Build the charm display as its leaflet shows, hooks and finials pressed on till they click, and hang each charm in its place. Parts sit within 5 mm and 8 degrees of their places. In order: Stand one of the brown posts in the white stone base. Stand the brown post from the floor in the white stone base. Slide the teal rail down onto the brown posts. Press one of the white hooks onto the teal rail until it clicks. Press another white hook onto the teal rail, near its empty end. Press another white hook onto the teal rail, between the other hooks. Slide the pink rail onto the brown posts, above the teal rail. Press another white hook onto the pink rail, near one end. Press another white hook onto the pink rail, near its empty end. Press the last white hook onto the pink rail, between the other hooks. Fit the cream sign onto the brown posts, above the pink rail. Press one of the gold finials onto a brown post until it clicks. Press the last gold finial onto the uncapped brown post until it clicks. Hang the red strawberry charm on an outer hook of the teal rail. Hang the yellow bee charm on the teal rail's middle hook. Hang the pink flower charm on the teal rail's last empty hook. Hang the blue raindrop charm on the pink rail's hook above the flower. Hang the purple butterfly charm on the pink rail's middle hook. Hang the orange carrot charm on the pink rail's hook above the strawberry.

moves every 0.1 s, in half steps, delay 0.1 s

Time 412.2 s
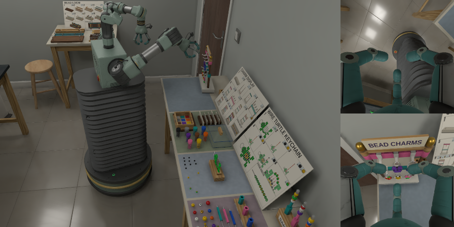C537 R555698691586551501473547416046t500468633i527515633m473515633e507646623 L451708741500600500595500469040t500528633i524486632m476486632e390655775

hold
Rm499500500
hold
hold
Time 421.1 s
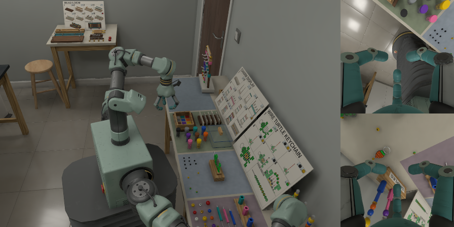C537 R611739365518598500450509586047t500468633i527516632m472516632e548687319 L500708534500600500595500469040t500528633i524486632m476486632e438655568

R573548468505542516500
R575552484503542518500
R572554499502542516500
R561552514501538514500
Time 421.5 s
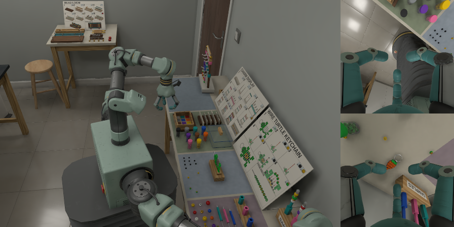C537 R623748360507600500472502596047t500468633i527516632m472516632e557688330 L500708534500600500595500469040t500528633i524486632m476486632e438655568

R547544522501534512500
R527528520500522507500
hold
hold
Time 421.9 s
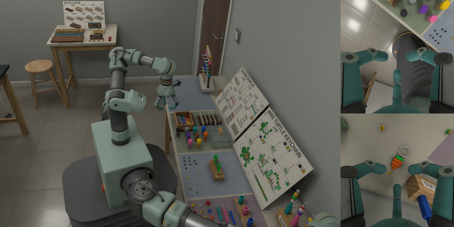C537 R631755363500600500489500599047t500468633i527516632m472516632e564691340 L500708535500600500595500469040t500528633i524486632m476486632e438655568

hold
hold
hold
hold
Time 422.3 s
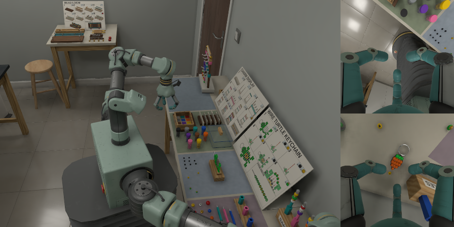C537 R631756363500600500490500599047t500468633i527516632m472516632e564691341 L500708534500600500595500469040t500528633i524486632m476486632e438655568

hold
R497496502
hold
R497496502
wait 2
R496514498
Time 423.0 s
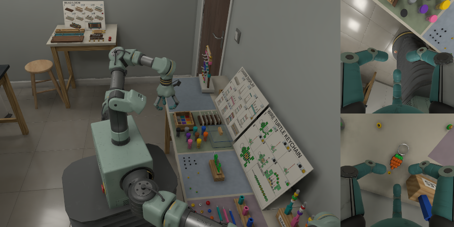C537 R631756363500600500490500599047t500468633i527516632m472516632e564691341 L500708534500600500595500469040t500528633i524486632m476486632e438655568

R496530495499500498500
R496542495
R496542498
R497536500
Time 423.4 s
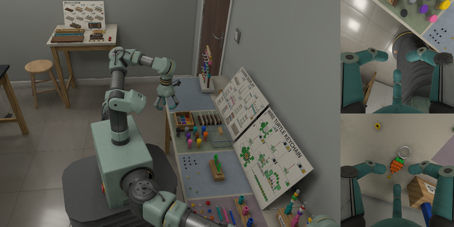C537 R631762363500600500490500599047t500468633i527516632m472516632e564694341 L500708534500600500595500469040t500528633i524486632m476486632e438655568

R497532500
R497524500
R497518500
R497510500
